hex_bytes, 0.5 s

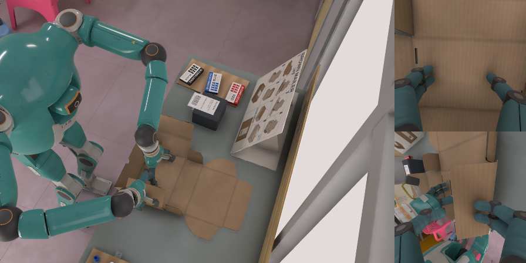R -104 1239 554, 22 77 60, -25 64 -73, 46, tips 0 -32 130, 12 31 131, -12 31 130. L -60 1338 662, 20 98 -5, -34 2 -94, 100, tips 0 59 146, 12 -58 147, -12 -57 147. Base. Camera 1358, 5 84 53, 100 -6 0

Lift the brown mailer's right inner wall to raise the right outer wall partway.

82266874365F7EF803A2E800800800800800800800800800800800800800800800543800800800800800800800800800800800800
